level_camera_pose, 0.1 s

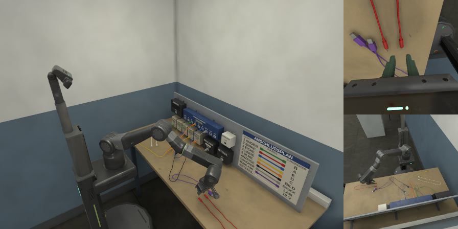R 153 982 887, -20 92 33, -87 -1 -50, 24. Base. Camera 1053, -1 45 89, 100 3 0
R538746472480592533413499450024 B500500500

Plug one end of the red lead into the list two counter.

R538746470480592532414499449024
